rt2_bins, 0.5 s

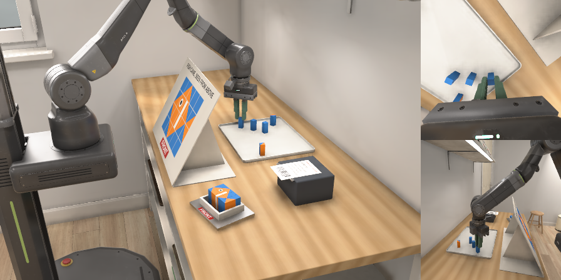R 634 75 53, 0 0 -100, -76 65 0, 15. Base. Camera 163 -1298 650, 23 87 -43, 96 -27 -3

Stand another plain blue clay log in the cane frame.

0 126 118 153 128 129 128 226 128 128 128
